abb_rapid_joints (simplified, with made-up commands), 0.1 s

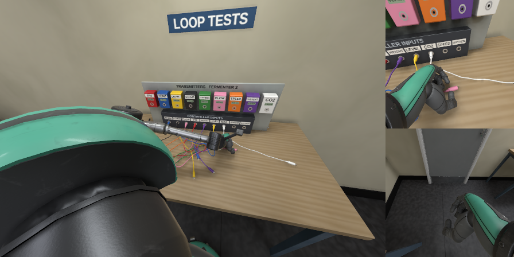R joints -4 38 22 130 22 -99 87, 420 -418 177, 38 26 -89, 26 -95 -17, 10, tips 18 29 106, 18 65 108, 7 43 74, -10 40 66, -22 39 59. L joints 40 69 -67 107 13 -48 125, 521 315 26, 38 -35 -86, -68 -73 0, 11, tips 17 -28 107, 18 -66 108, 6 -43 74, -10 -40 66, -21 -39 59. Torso joints 293. Base. Head 51 37. Camera 88 68 558, 45 63 -64, 78 -62 -6
T_ROB_R: MoveAbsJ [-3.9,38.5,21.7,130.1,22.2,-99.2,87.3], v10, fine, tool0;
T_ROB_R: g_MoveTo 9.9;
T_ROB_R: Set_thumb [17.7,29.1,106.4];
T_ROB_R: Set_index [17.7,64.6,107.9];
T_ROB_R: Set_middle [6.5,43.4,73.9];
T_ROB_R: Set_ring [-9.5,39.6,65.9];
T_ROB_R: Set_little [-21.7,38.9,59.4];
T_ROB_L: MoveAbsJ [40.0,69.4,-66.9,107.2,12.9,-47.8,125.2], v10, fine, tool0;
T_ROB_L: g_MoveTo 11.3;
T_ROB_L: Set_thumb [17.5,-28.3,106.7];
T_ROB_L: Set_index [17.6,-65.9,108.0];
T_ROB_L: Set_middle [6.3,-43.3,74.2];
T_ROB_L: Set_ring [-9.7,-39.9,66.1];
T_ROB_L: Set_little [-21.1,-39.1,59.3];
Set_torso [292.8];
Set_base [0.0,0.0,0.0];
Set_head [51.5,36.9];

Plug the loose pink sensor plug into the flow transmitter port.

T_ROB_R: MoveAbsJ [-3.9,38.5,21.6,130.1,22.2,-99.2,87.3], v10, fine, tool0;
T_ROB_R: Set_thumb [17.7,28.8,106.9];
T_ROB_R: Set_index [17.6,64.8,108.3];
T_ROB_R: Set_middle [6.5,43.4,74.1];
T_ROB_R: Set_ring [-9.5,39.7,65.9];
T_ROB_R: Set_little [-21.6,38.8,59.4];
T_ROB_L: MoveAbsJ [42.1,68.9,-69.2,106.0,13.0,-46.8,125.3], v100, fine, tool0;
T_ROB_L: g_MoveTo 10.4;
T_ROB_L: Set_thumb [17.5,-29.3,106.7];
T_ROB_L: Set_index [17.6,-64.9,108.0];
T_ROB_L: Set_middle [6.3,-43.4,74.3];
T_ROB_L: Set_ring [-9.8,-39.9,65.5];
T_ROB_L: Set_little [-20.9,-39.0,59.3];
Set_base [0.0,0.1,0.0];
